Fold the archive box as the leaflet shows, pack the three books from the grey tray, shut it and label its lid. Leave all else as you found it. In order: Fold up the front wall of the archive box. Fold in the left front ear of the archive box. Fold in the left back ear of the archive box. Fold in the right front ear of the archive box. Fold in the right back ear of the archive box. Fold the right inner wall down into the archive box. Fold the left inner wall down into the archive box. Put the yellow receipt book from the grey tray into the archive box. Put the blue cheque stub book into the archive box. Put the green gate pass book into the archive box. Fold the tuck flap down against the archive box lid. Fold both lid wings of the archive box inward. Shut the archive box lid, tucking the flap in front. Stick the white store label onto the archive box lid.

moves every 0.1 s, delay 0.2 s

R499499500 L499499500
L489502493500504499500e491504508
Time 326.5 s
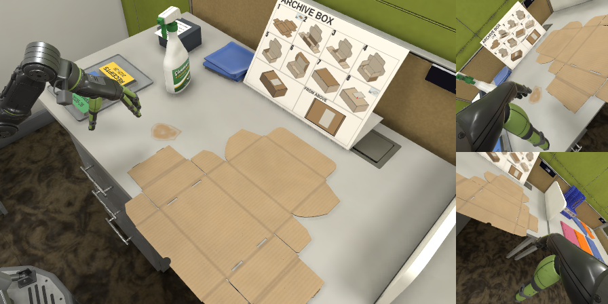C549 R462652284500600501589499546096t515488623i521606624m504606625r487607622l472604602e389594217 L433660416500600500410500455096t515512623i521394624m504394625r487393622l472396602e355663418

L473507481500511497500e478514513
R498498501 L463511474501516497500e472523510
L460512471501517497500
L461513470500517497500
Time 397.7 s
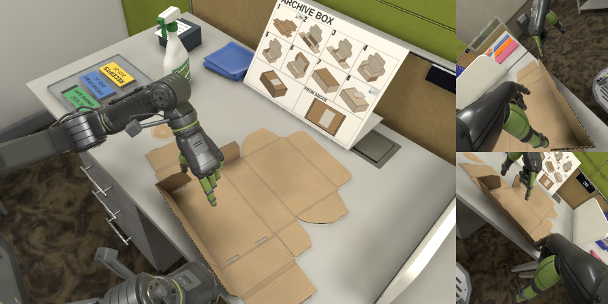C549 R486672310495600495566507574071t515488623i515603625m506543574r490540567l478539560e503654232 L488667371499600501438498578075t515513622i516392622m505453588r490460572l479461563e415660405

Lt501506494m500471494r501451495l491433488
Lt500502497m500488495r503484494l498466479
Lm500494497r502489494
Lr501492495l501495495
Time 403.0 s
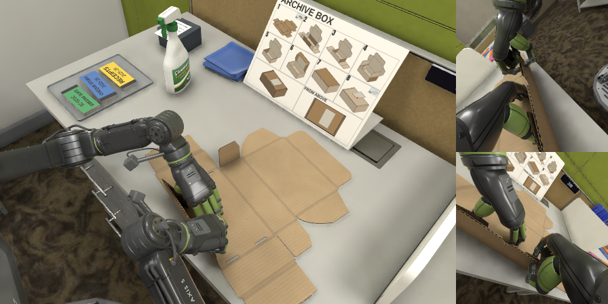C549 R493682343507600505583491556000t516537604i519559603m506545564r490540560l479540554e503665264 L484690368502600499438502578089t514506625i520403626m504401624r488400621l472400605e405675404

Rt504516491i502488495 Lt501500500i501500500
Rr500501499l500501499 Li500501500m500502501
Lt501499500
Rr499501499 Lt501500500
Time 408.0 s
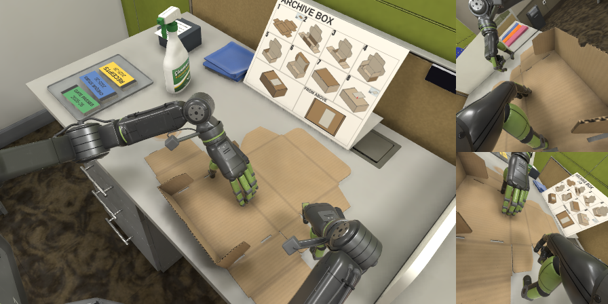C549 R550684350499600507489493599035t515512611i515582612m506544574r490540566l479539560e506651269 L504690385504600498431504572096t515511622i521395625m505395626r488393621l472396602e418665400

R509509508500495500500 Lt500497501i500503501m499501500
R508512509500495500500 L499513500t500496501
R504513507 Lt500497501i500499500
R501513504 Li500498499m499500501
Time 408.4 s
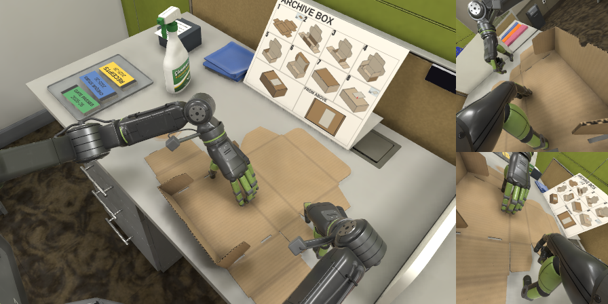C549 R552687352498600507485493599035t515512611i515582612m506544574r490540566l479539560e506650274 L505690385503600499430503572096t515511623i521399626m505395624r488393621l472396602e418665400

R500512502 Lt500498501i500498499
R498508503 Lt500499501m499499501
R496503505 Li500498500
R495500506 Lt500499500
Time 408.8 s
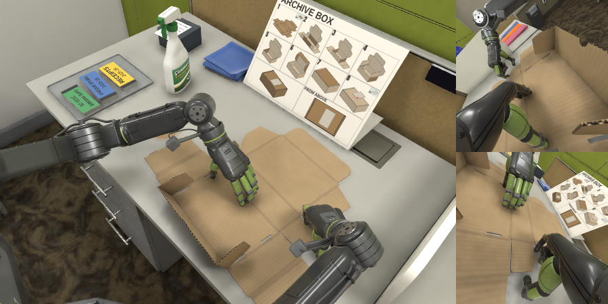C549 R552693354499600507484493598035t515512611i515582612m506544574r490540566l479539560e504650279 L505690385503600499430503572096t515511623i521397625m505395624r488393621l472396602e418665400

R495500506 Lt500501500
R497500505
Rt501501499
Rt501502499
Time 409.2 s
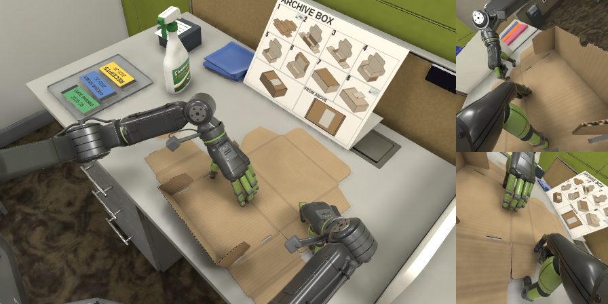C549 R551693356499600507484493598037t514511612i515582612m506544574r490540566l479539560e504651279 L505690385503600499430502572096t515511623i521395624m505395624r488393621l472396602e418665400

Li500499500
Rt501503499
R498501502
R499503502
Rt502503499
Rt502503499
hold
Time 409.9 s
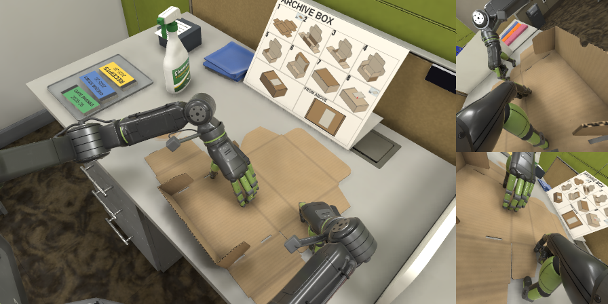C549 R551693356499600507484493598036t514511611i515582612m506544574r490540566l479539560e504651279 L505690385503600499430502572096t515511623i521395625m505396624r488393621l472396602e418665400

Rt502503499
hold
R498501503t502504499
R497498504i500499500
R497496504
R497493504t502504499
R497491505
R496491506
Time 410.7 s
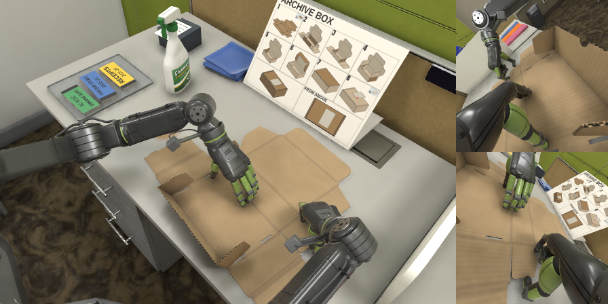C549 R551692356499600506484494598036t514512611i515581612m506544574r490540566l479539560e504651279 L505690385503600499430503572096t515511623i521395625m505396624r488393621l472396602e418665400

R496493506t503505499
R497496505
hold
hold
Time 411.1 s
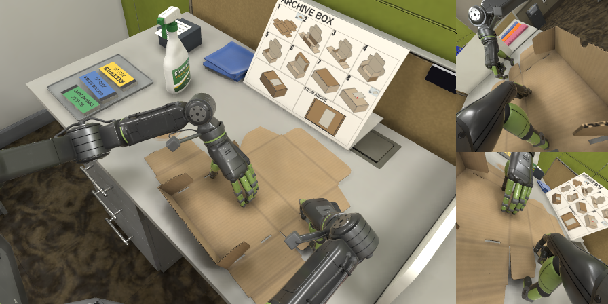C549 R550690356499600506484494598036t514511611i515581612m506544574r490540566l479539560e504650279 L505690385503600499430502572096t515511623i521395625m505396624r488393621l472396602e418665400

R496494506
R494488508t504506498
R492484512t504507498
R490483515
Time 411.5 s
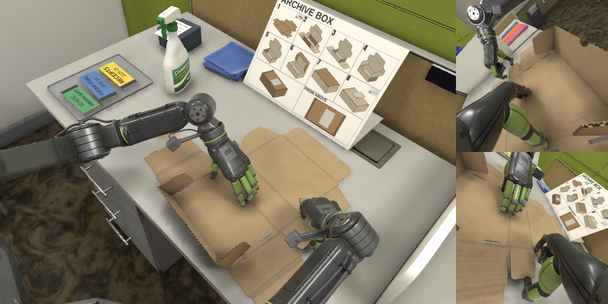C549 R550688356499600506484494598037t514511611i515581612m506544574r490540566l479539560e504650280 L505690385503600499430502572096t515511623i521395625m505396624r488393621l472396602e418665400

R487484517t505507498
R489486514t500499501
R489487515t498496502
R488490517t497495501e498493507
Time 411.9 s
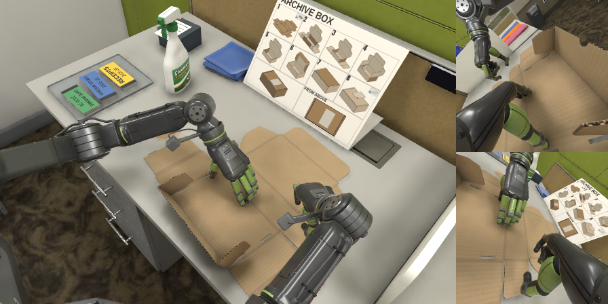C549 R546682362499600507484493598030t518517609i515581612m506544574r490540566l479539560e504647282 L505690385503600499430503571096t515511623i521395625m505394624r488393621l472396602e418665400

R486495518
R486500518501500500500
R488506517505500501500
R489511514509500502500
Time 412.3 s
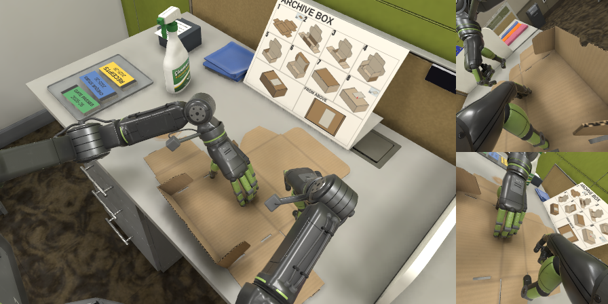C549 R540678370499600507484493598035t515513611i515581612m506544574r490540566l479539560e503645285 L505690385503600499430503571096t515511623i521395625m505395624r488393621l472396602e418665400

R490513512510500502500
R491513511510500501500
R492513509509500501500
R494514506507500501500
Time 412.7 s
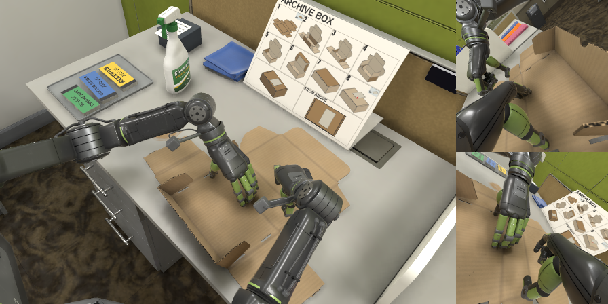C549 R535683377496598519484481597035t515512611i515581612m506544574r490540566l479539560e502651284 L505690385503600499430502571096t515512623i521395625m505395624r488393621l472396602e418665400

R496516505505500501500
R497516504
R498512502501500500500
hold
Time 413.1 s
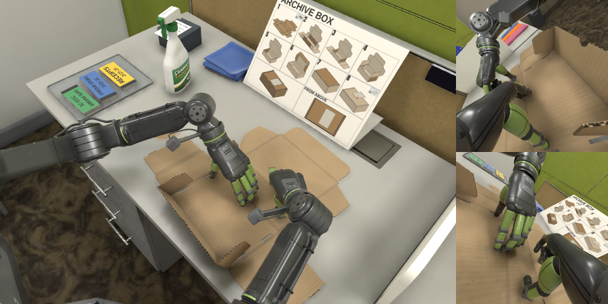C549 R533690380495596528485472595035t515512611i515581612m506544574r490540566l479539560e501659282 L505690385503600499430503571096t515512623i521395625m505395624r488393621l472396602e418665400

R500495500498500500500t500500501
R501481500496500500500
R503470497495500499500
R505468493494500499500
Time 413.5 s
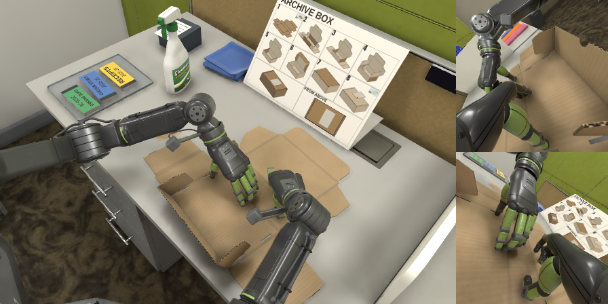C549 R532689380495596526485473595035t515513611i515581612m506544574r490540566l479539560e500660283 L505690385503600499430503571096t515512623i521395625m505395624r488393621l472396602e418665400

R508470487492500499500
R510473482492500499500
R511478475494500499500e507482486
R512484467
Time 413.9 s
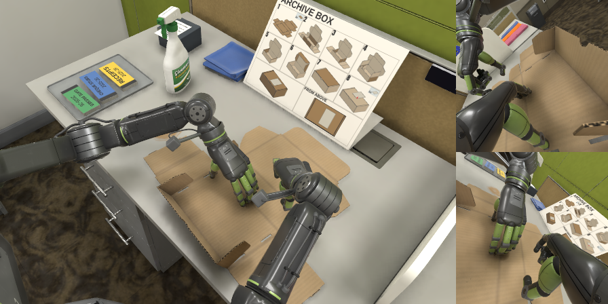C549 R535676376497599516484483597035t515512611i515581612m506544574r490540566l479539560e502650285 L505690385503600499430503571096t515512623i521395625m505395624r488393621l472396602e418665400

R513488460499500500500
R512492456
R510497455
R508502455
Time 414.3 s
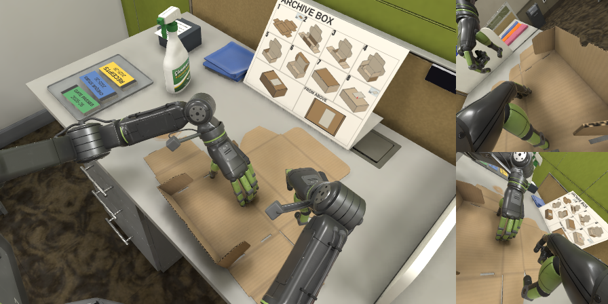C549 R541669360498599513484487598035t515512611i515581612m506544574r490540566l479539560e506646275 L505690385503600499430503571096t515512623i521395625m505395624r488393621l472396602e418665400

R504508456499496501500
R500513457498492500500
R496519459497490500500
R494523460497489500500e497507471
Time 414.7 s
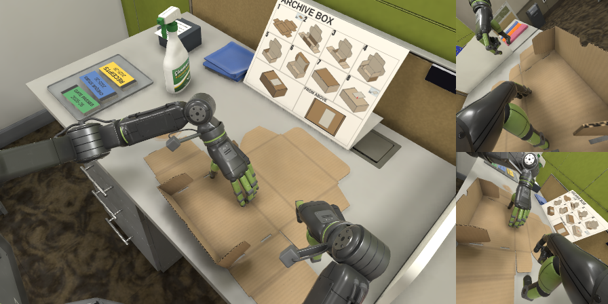C549 R544671340498599512480488597035t515512611i515581612m506544574r490540566l479539560e508650259 L505690385503600499430502571096t515512623i521395625m505395624r488393621l472396602e418665400

R492525461497488500500e495508471
R492524464497489500500
R495515478
R499504493500498500500
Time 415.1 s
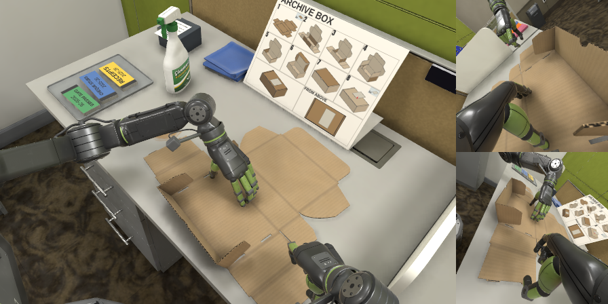C549 R541682322498600507464492593035t515512611i515581612m506544574r490540566l479539560e506654246 L505690385503600499430503571096t515512623i521395625m505395624r488393621l472396602e418665400

hold
R500500501
hold
hold
hold
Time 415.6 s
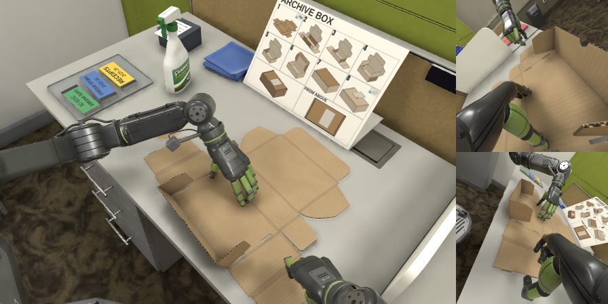C549 R540684318497600507461493592035t515512611i515581612m506544574r490540566l479539560e505655242 L505690385503600499430503571096t515512623i521395625m505395624r488393621l472396602e418665400

R499500501
hold
R500500501
hold
R500499501
R504499512499502500500
R512499532499506500500
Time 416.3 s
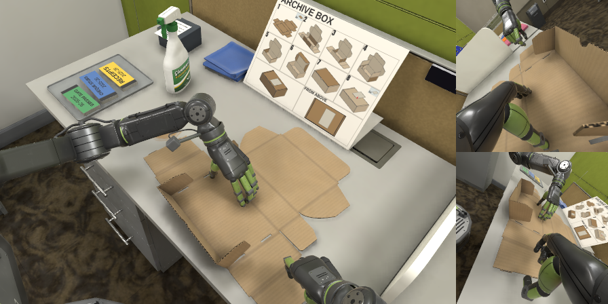C549 R540685319497600507461493592035t515512611i515581612m506544574r490540566l479539560e505656242 L505690385503600499430503571096t515512623i521395625m505395624r488393621l472396602e418665400

R517500547500509500500
R518500551500510500500
R517501547500510499500
R516503543500510499500
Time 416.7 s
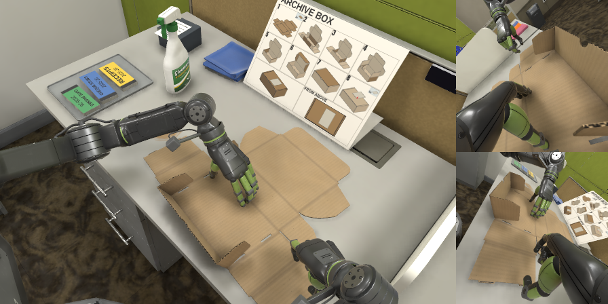C549 R545685331497600506468493595035t515512611i515581612m506544574r490540566l479539560e507654254 L505690385503600499430503571096t515512623i521395625m505395624r488393621l472396602e418665400

R513507535501509499500
R509511527
R505514517500502499500
R501516509
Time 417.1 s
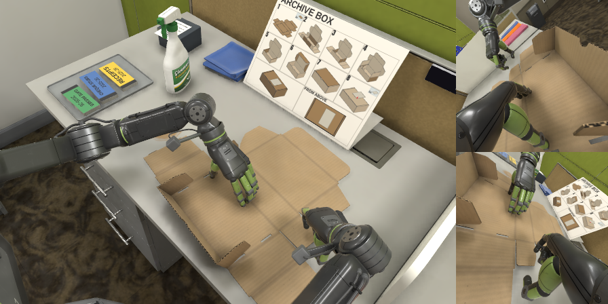C549 R551686349498600507482493598035t515512611i515581612m506544574r490540566l479539560e506650273 L505690385503600499430503571096t515512623i521395625m505395624r488393621l472396602e418665400

R499513505
R497506505
R496501506i500501500
R495500506
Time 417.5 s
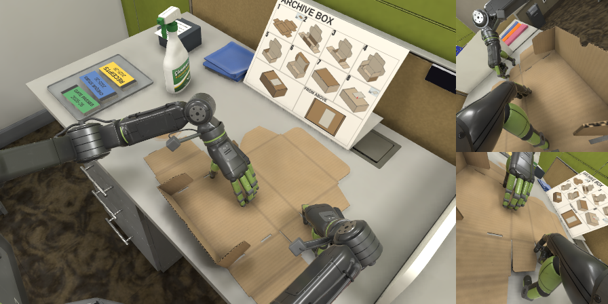C549 R552693354498600507483493598035t515512611i515581612m506544574r490540566l479539560e504651280 L505690385503600499430503571096t515512623i521395625m505395624r488393621l472396602e418665400

R496500505
hold
Rt502501500
hold
